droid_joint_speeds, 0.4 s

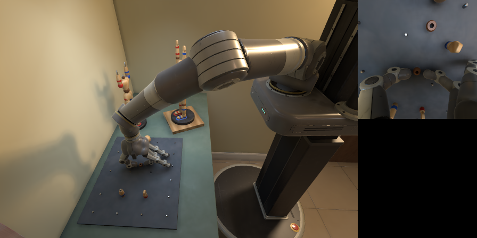R joints -41 73 -46 89 51 57 125, 641 93 17, -1 -1 -100, -99 -14 1, 27, tips 0 -26 158, 30 121 160, 0 24 160, -30 125 157. Torso joints 820. Base. Camera 432 596 692, 4 -77 -63, -100 -2 -4

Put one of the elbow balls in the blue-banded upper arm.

[0.01, 0.01, 0.00, -0.01, 0.01, 0.00, 0.00, 0.90, 0.000, 0.004, 0.000, 0.000, 0.000, 0.000, 0.000, -0.013, 0.000, 0.000, 0.000, 0.000, 0.000, 0.000, 0.000, 0.000]
